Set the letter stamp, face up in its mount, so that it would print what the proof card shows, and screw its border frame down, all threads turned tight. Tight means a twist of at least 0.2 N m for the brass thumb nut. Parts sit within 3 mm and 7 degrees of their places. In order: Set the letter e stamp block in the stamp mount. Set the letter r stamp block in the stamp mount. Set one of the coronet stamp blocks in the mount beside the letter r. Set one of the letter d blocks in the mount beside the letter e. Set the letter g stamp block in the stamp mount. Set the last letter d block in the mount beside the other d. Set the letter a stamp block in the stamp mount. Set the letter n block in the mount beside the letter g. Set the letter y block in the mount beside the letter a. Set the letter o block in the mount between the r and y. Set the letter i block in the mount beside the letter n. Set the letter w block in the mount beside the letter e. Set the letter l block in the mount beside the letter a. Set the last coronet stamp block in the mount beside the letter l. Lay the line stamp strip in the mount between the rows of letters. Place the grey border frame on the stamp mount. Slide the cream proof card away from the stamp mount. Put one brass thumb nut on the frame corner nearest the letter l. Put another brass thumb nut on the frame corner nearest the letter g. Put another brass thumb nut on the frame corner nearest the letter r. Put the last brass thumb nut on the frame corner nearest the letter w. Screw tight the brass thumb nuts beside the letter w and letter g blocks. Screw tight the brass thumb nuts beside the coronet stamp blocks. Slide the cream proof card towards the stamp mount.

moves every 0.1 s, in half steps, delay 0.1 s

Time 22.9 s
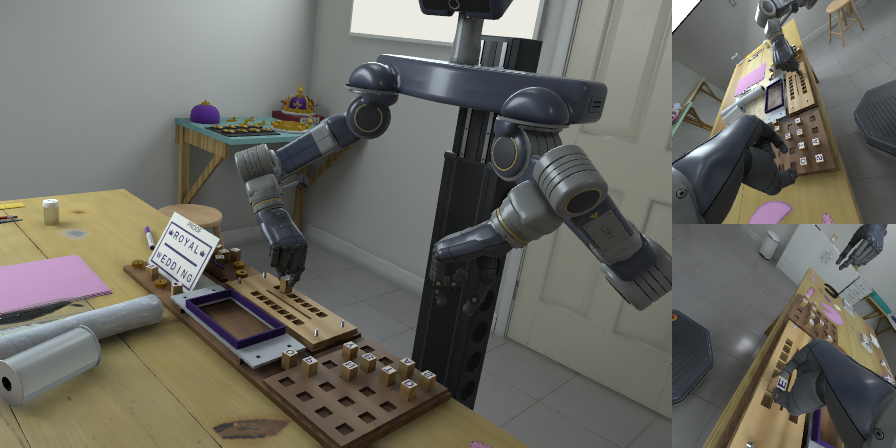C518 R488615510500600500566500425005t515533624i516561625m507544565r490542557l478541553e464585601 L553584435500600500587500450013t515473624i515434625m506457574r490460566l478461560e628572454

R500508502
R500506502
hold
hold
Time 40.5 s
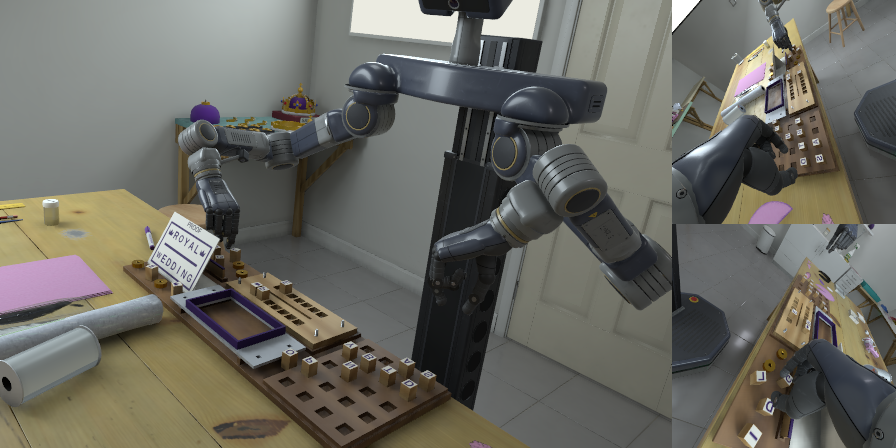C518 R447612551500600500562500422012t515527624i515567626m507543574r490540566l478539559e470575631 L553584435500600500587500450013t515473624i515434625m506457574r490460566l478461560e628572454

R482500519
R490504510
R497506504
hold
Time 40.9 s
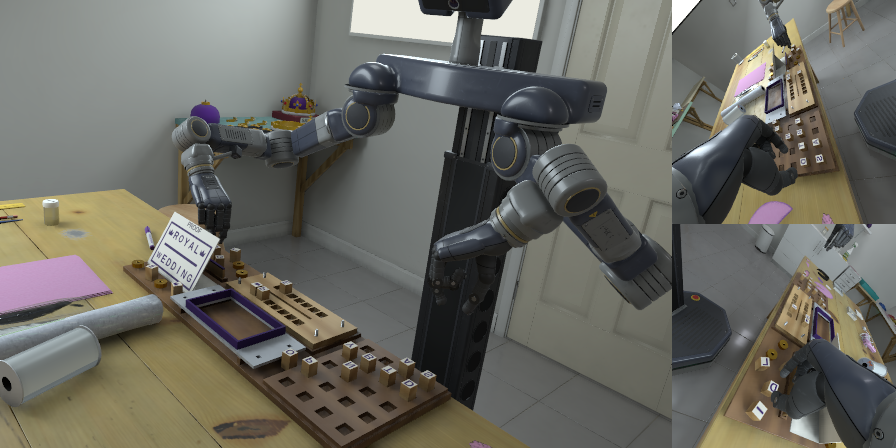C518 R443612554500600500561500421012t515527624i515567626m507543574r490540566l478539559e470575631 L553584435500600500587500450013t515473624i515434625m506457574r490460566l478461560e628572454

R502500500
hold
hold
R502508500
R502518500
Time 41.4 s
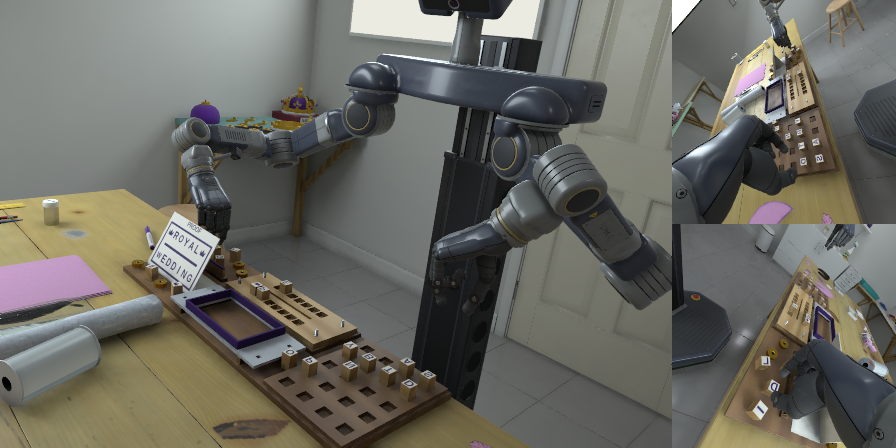C518 R444613554500600500562500421012t515527624i515567626m507543574r490540566l478539559e471576631 L553584435500600500587500450013t515473624i515434625m506457574r490460566l478461560e628572454

R500524500e502504500
R500524502t500504500i500495500
R502518502i500494500
R502512500t500504500i501494500
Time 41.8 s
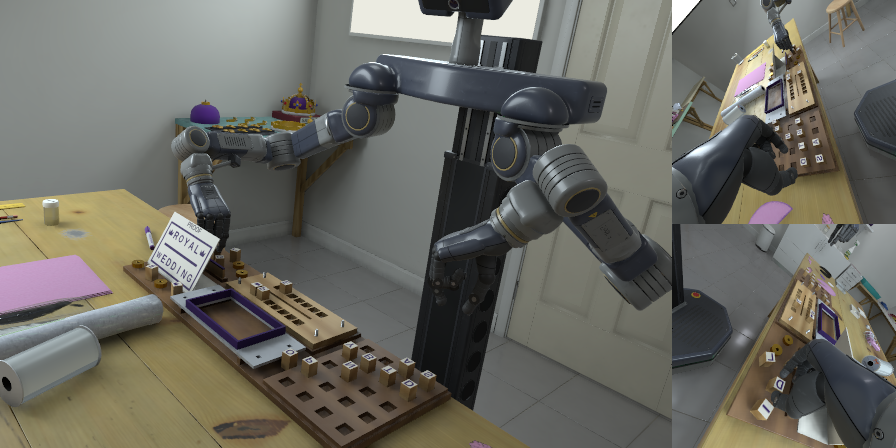C518 R443618554500600500562500421008t515530624i515563626m507543574r490540566l478539559e471577631 L553584435500600500587500450013t515473624i515434625m506457574r490460566l478461560e628572454

Rt500504500
Rt500503499i501495498m500500499
Rt501506498i501492497m500500497r500500497l501500497
R502498502
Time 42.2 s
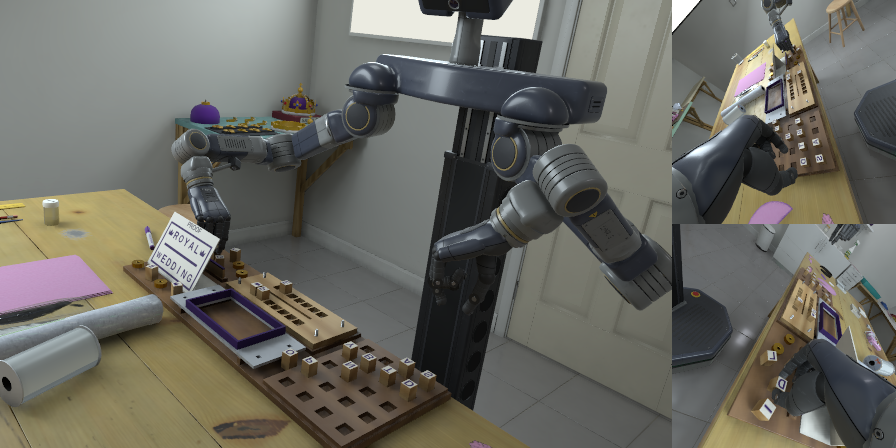C518 R443619554500600500562500421006t515531624i516560625m507544572r490540564l479539558e472577631 L553584435500600500587500450013t515473624i515434625m506457574r490460566l478461560e628572454

R502484502t501508498m500500497r500500497
R502468500i501494499m500500497r500500497l501500498
R504456499500502502500m500500497r500500497l500500498
R510452491500506500500m500500497l500500498
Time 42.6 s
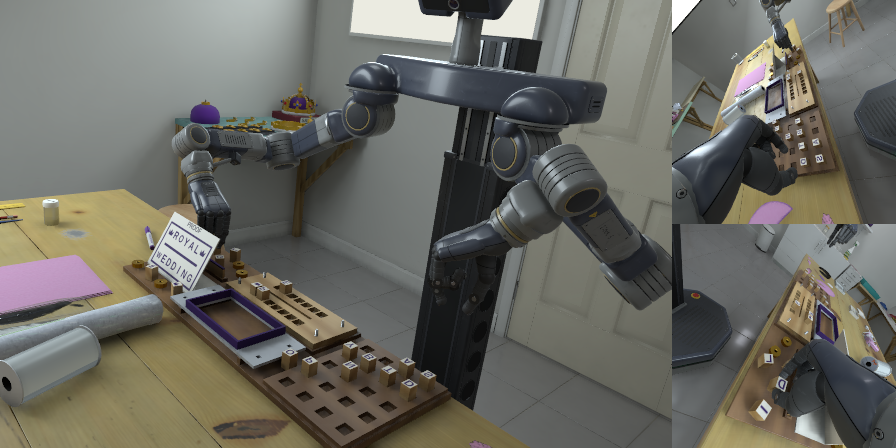C518 R444613553500600500561500421005t515532624i516560626m507544569r490540561l479539555e471575631 L553584435500600500587500450013t515473624i515434625m506457574r490460566l478461560e628572454

R529460473500520500500i501493498m500500497r500501497l500501498e501492506
R549474454500536500500e511506508
R565488438500548500500m500500497e515520505
R573496429500556500500m500501498r499501499l500501499e515526496
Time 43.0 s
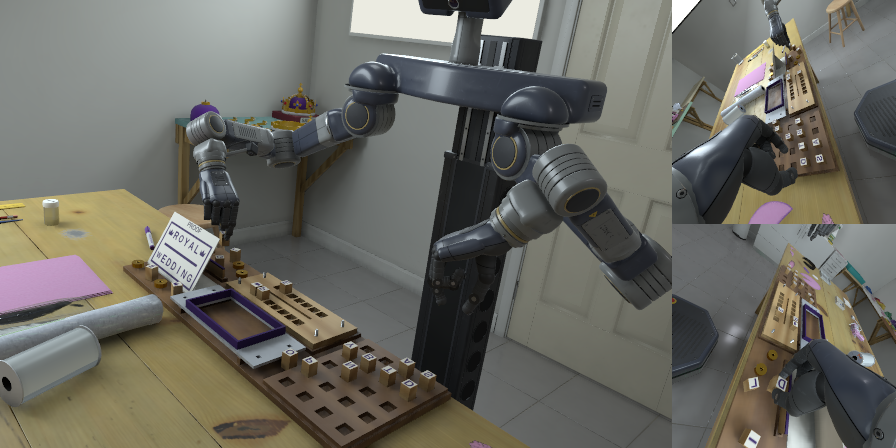C518 R453608544500600501540501408005t515532624i516560626m507544566r490541559l479540553e472576632 L553584435500600500587500450013t515473624i515434625m506457574r490460566l478461560e628572454

R576498424500558500500e504522487
R576498424498558500500
R578500424498558500500r500501499
R578500424498558500500
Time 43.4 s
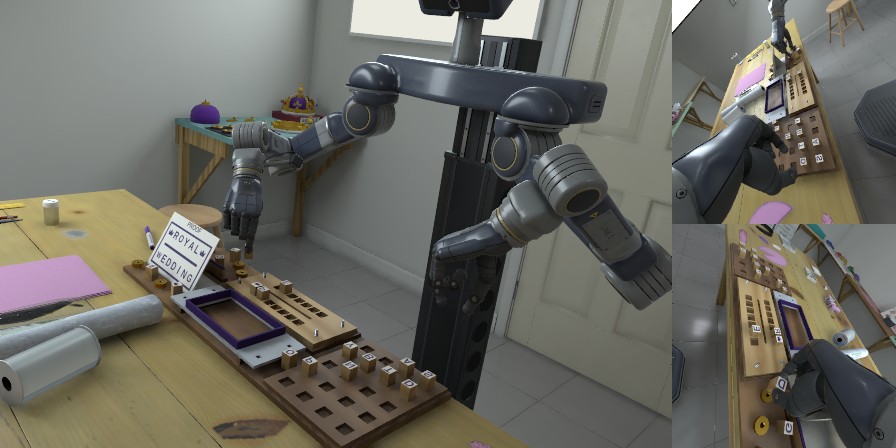C518 R470608527500600501498501400006t515532624i516560625m507545565r490541558l478541553e471581626 L553584435500600500587500450013t515473624i515434625m506457574r490460566l478461560e628572454

R576498424498560502500
R576498426498560502500
R576498426498560500500e480520346
R569498431498562500500e479492336
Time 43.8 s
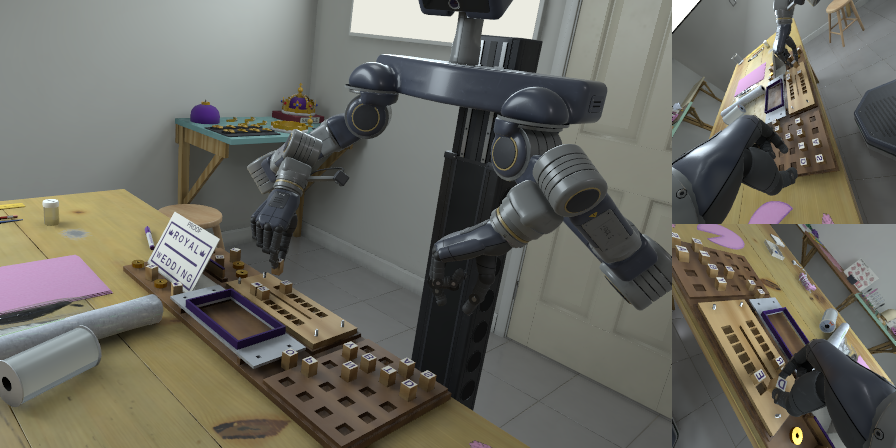C518 R486608511500600501455501410005t515532624i516560625m507545565r490542558l478541553e465587599 L553584435500600500587500450013t515473624i515434625m506457574r490460566l478461560e628572454

R544500457498558502500e491486373
R518504487498548502500e509500426
R503514505500530500500
R496524510500514500500
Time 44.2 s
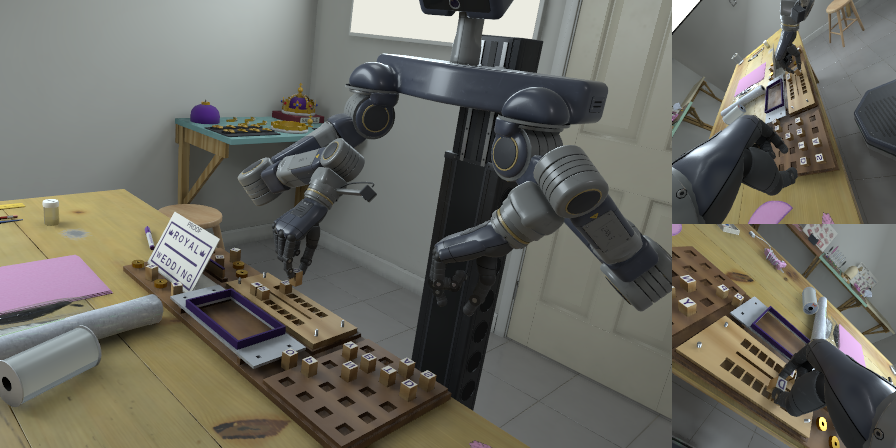C518 R492609505500600500427500431005t515532624i516560625m507545565r490542558l478541553e466586581 L553584435500600500587500450013t515473624i515434625m506457574r490460566l478461560e628572454

R497526508
R499522504
R500512502
hold
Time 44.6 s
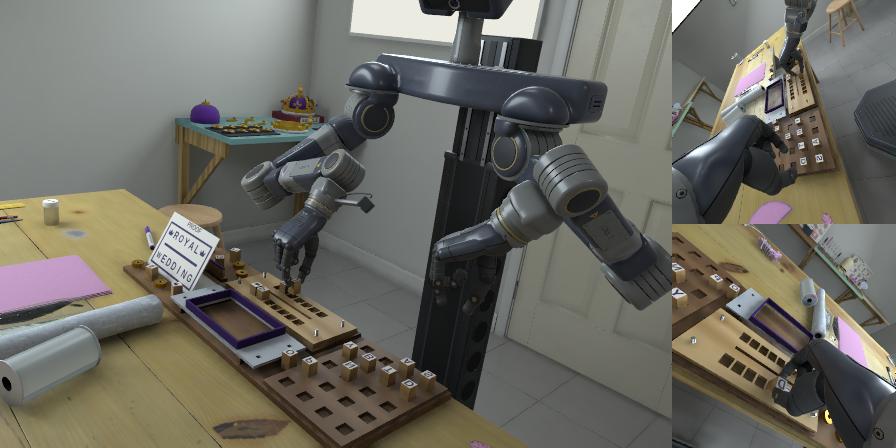C518 R492614506499600500426499433005t515532624i516560625m507545565r490542558l478541553e467588583 L553584435500600500587500450013t515473624i515434625m506457574r490460566l478461560e628572454

hold
R499504504497502504500
R499508504495504507500
R500508502495504505500
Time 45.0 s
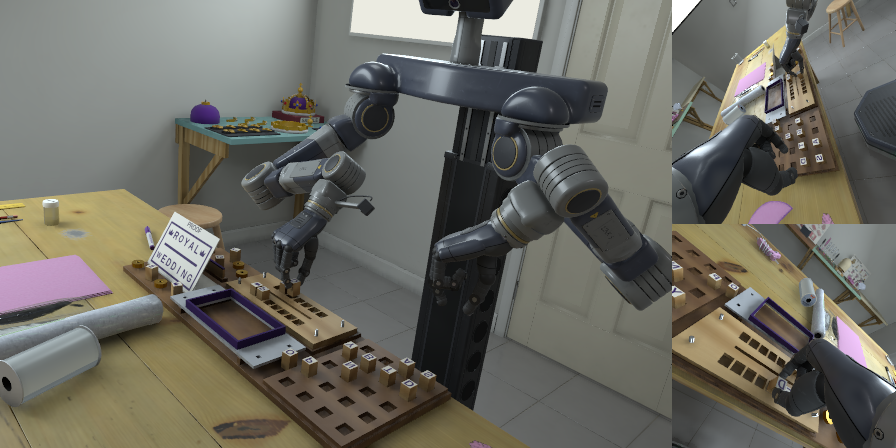C518 R491615506497600498425496434004t515533624i516560625m507545565r490542558l478541553e467589584 L553584435500600500587500450013t515473624i515434625m506457574r490460566l478461560e628572454

R500508502
R500510502
R500508502
R500506502
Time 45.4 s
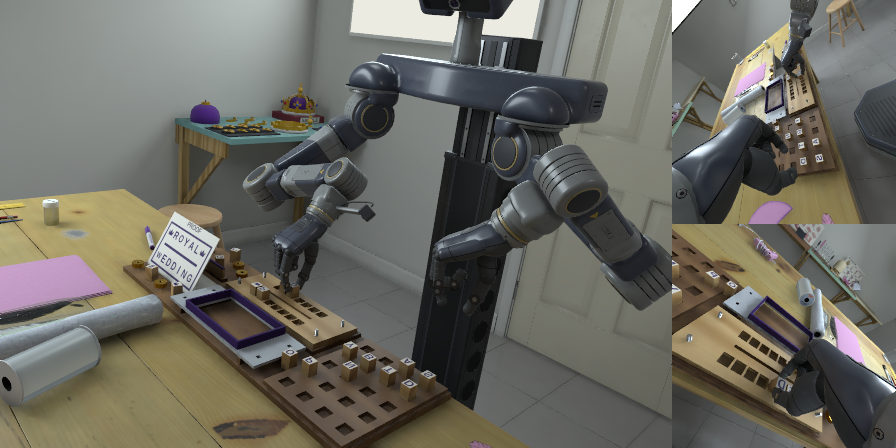C518 R491617506496600497425495434004t515533624i516560625m507545565r490542558l478541553e468590585 L553584435500600500587500450013t515473624i515434625m506457574r490460566l478461560e628572454

hold
hold
R501500504
hold
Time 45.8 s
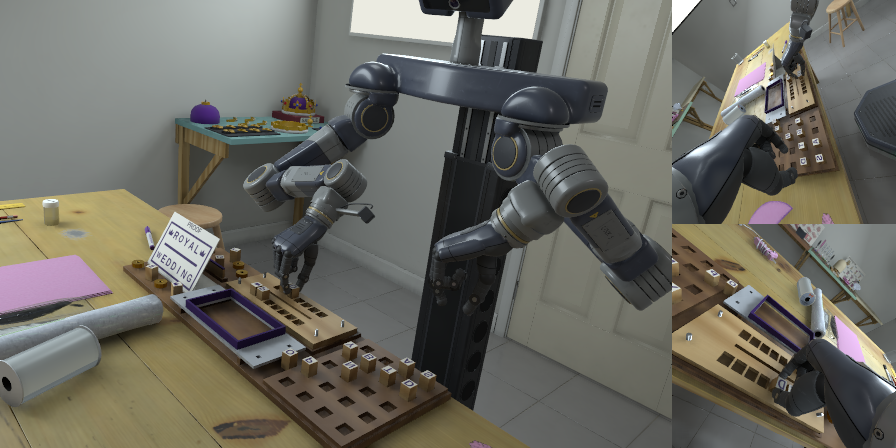C518 R491617506496600497425495434004t515533624i516560625m507545565r490542558l478541553e468590585 L553584435500600500587500450013t515473624i515434625m506457574r490460566l478461560e628572454

hold
R500500502t501504499i500496499
Rt500501500i500498500
Rt500499500i500501500
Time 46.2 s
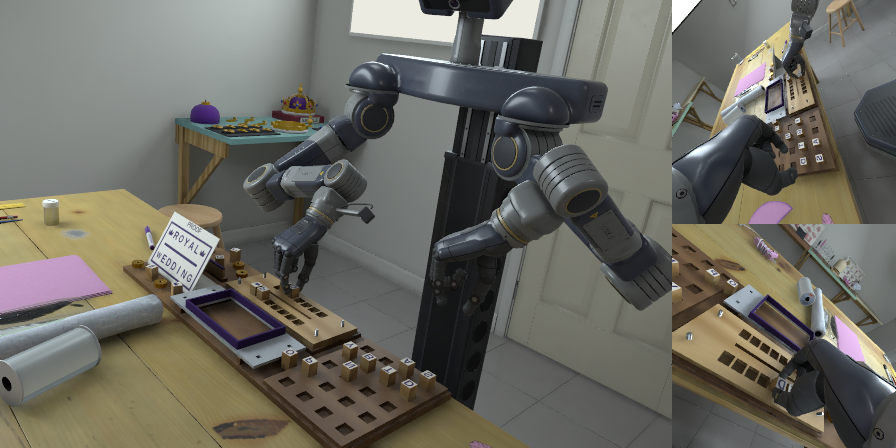C518 R491617506496600497425495434005t515532624i516560626m507545565r490542558l478541553e468590585 L553584435500600500587500450013t515473624i515434625m506457574r490460566l478461560e628572454

R502494502t500498500i500502500
R502482502t500497500i500503500
R497468506500496500500t500497500i500503500e490484490
R482456519502480502500e474470524
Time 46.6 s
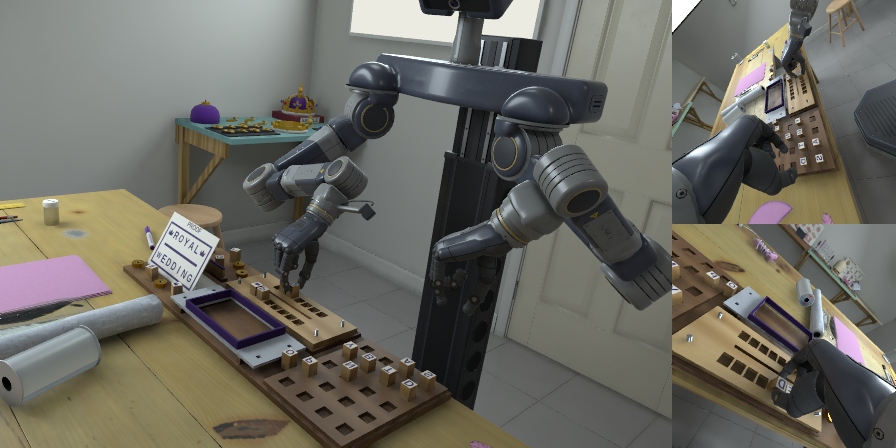C518 R491613506496600498427495432010t515529624i516563626m507545565r490542558l478541553e467588584 L553584435500600500587500450013t515473624i515434625m506457574r490460566l478461560e628572454

R465448539504462503500t500499500i500503500m500500502r500500502l500499502
R452456557506444503500m500501504l501498503
R444468567507430505500t500499500i499502500m500499506r500499506l501497503
R441484571507428505500m499500504l501498503e501426660
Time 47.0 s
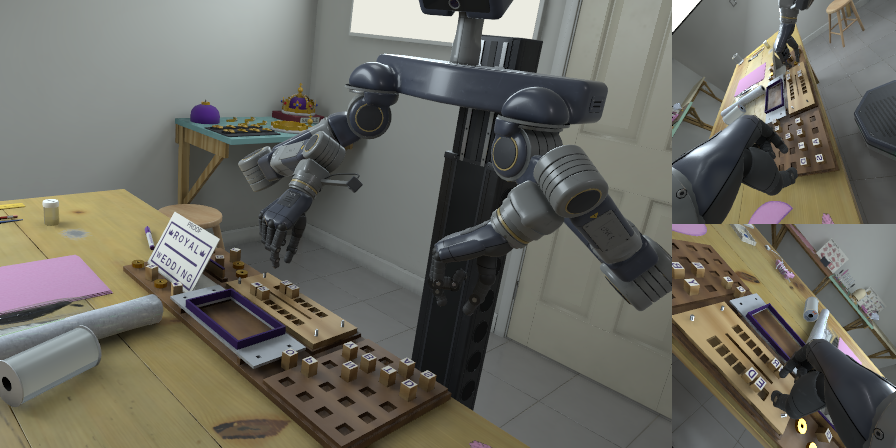C518 R480604519493600500463497407012t515528624i515566626m507544570r490541562l479538556e462579607 L553584435500600500587500450013t515473624i515434625m506457574r490460566l478461560e628572454

R441496569505430505500r500499505l500500502e517422647
R440504565503432505500m500500502r500500502l500500502e532438619
R435512562501436506500m500500502r500500502
R427518558501444506500m500500502l500500501
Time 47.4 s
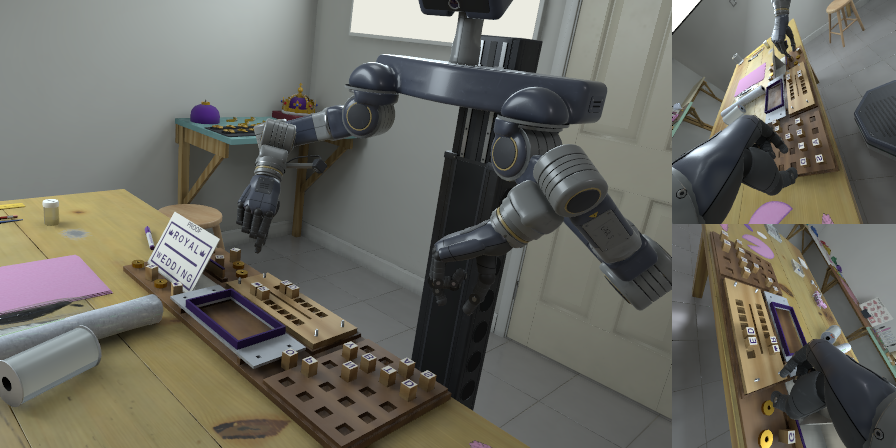C518 R468605531489599499507499400013t515528624i515567626m506544572r490541565l479538558e467565634 L553584435500600500587500450013t515473624i515434625m506457574r490460566l478461560e628572454

R418524553501454504500m500500502l500501501
R415526544499464504500
R438528528500480502500l500501501
R469524513m500499501
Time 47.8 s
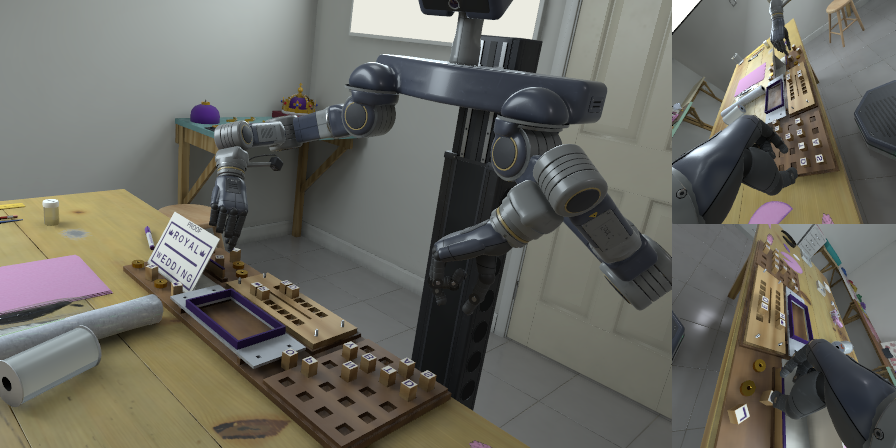C518 R451611540487599495532499405013t515528624i515567626m506544573r490541566l478539559e471566638 L553584435500600500587500450013t515473624i515434625m506457574r490460566l478461560e628572454

R491514503
hold
hold
hold
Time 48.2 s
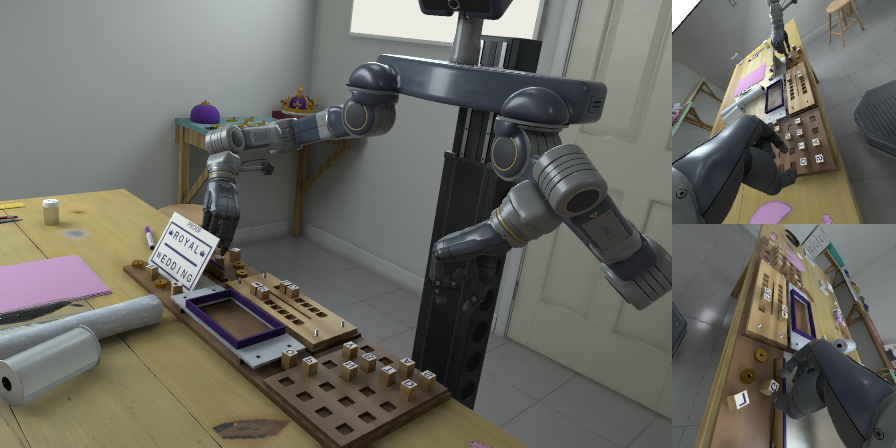C518 R450613540487599496532500405012t515528624i515567626m506543574r490541566l478539559e471567638 L553584435500600500587500450013t515473624i515434625m506457574r490460566l478461560e628572454

R498508500
R496516499
R498522500
R500524502t500503501i501495500e502506498
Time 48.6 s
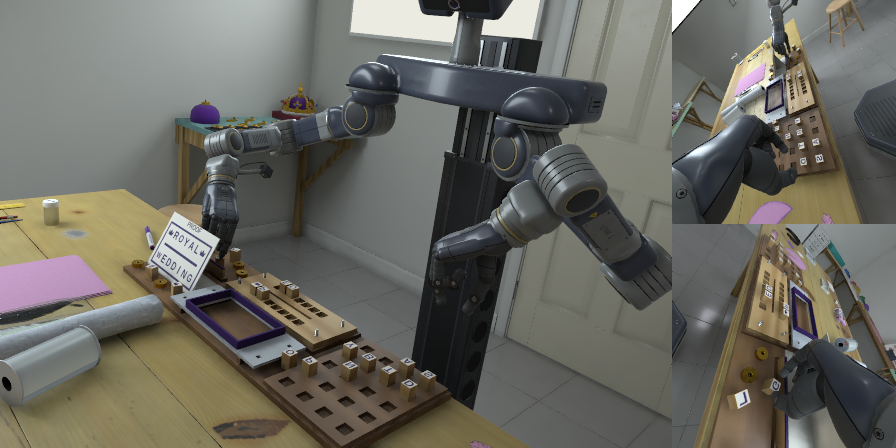C518 R449616540487599496532500405012t515528624i515567626m506543574r490541566l478539559e472569637 L553584435500600500587500450013t515473624i515434625m506457574r490460566l478461560e628572454

R502520502t500504501i501494500
R500512502t500504500
Ri500497499
Rt500507498i500493498m500500498r500500499l501500499
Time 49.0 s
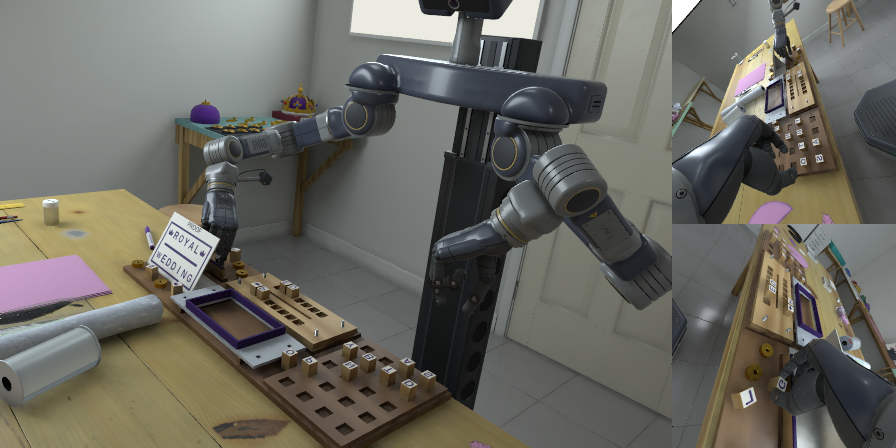C518 R449619540487599496532500405007t515531625i516562626m506543574r490541566l478539559e472569637 L553584435500600500587500450013t515473624i515434625m506457574r490460566l478461560e628572454

R502500500t501508498i501492498m500500497r500500497l501500497
R502496500m500500497
R502484500m500500497r500500497
R502468502m500500497r500500497l500500498
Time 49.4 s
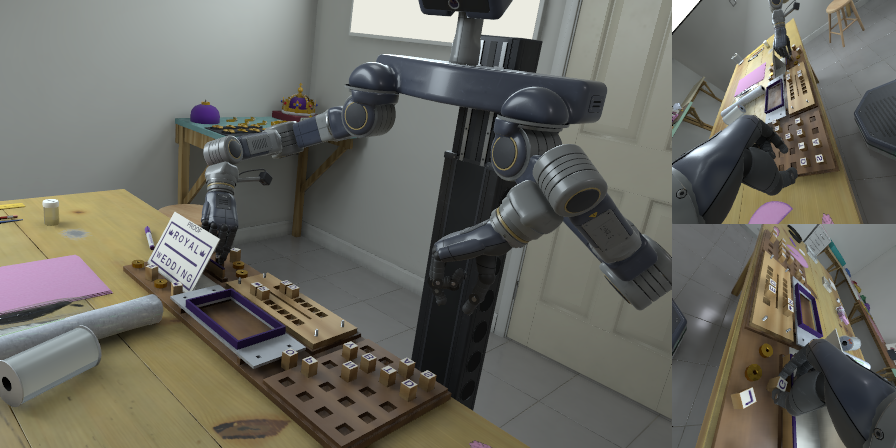C518 R449618540487599496532500405005t515531624i516560626m507543571r490541563l479539557e472569637 L553584435500600500587500450013t515473624i515434625m506457574r490460566l478461560e628572454

R508456501m500500497l500500498
R521448497m500500497r500500497l500501498
R548454492e493476505
R574468482m500500497r500501498l500501498e493480505
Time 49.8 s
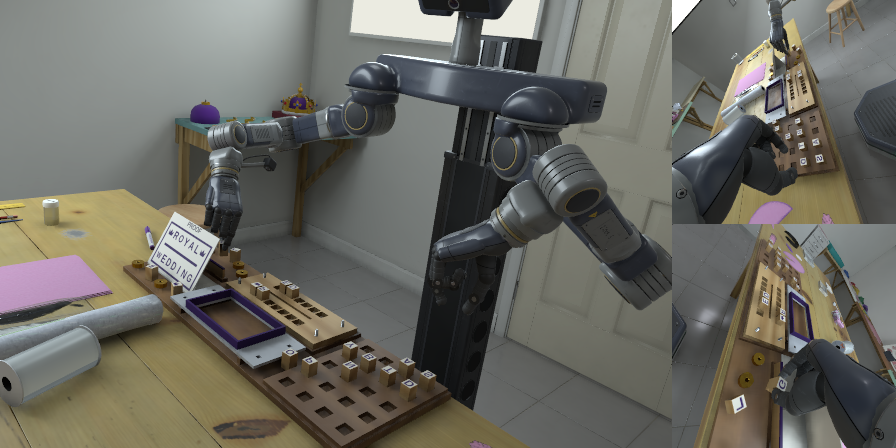C518 R456607538487599496532500405005t515531624i516560626m507544567r490541559l479540554e470564638 L553584435500600500587500450013t515473624i515434625m506457574r490460566l478461560e628572454

R576484468500496500500e482490485
R567494453500490500500e468498462
R566498436500484500500t500507498m500501499r499501499l500501499e456500440
R571500427498480500500e453500421
